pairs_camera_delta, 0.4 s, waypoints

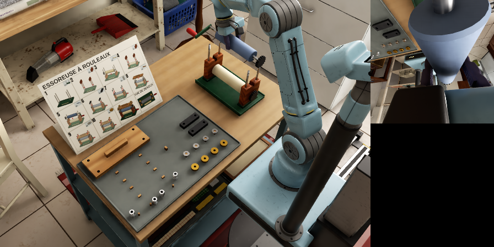R 167 -297 1399, 21 79 58, 75 -51 42, 47. Base. Camera 1168, 0 -62 -78

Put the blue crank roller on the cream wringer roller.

position x=+2 y=+56 z=+76 rotation rx=-0.2 ry=-0.1 rz=-0.9 grip=-10
